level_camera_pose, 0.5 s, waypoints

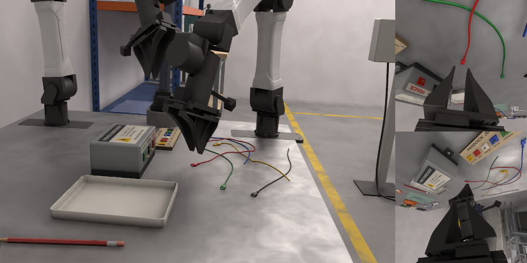R -106 130 925, 28 80 -52, 67 23 71, 20. L 11 268 797, -23 94 -25, 68 -3 -74, 24. Camera 1168, 1 28 96, 100 -4 0
R473533481528580448567523571020 L503567449477594475568497426024

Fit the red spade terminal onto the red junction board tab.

R482531485532573440542545579020 L502568449
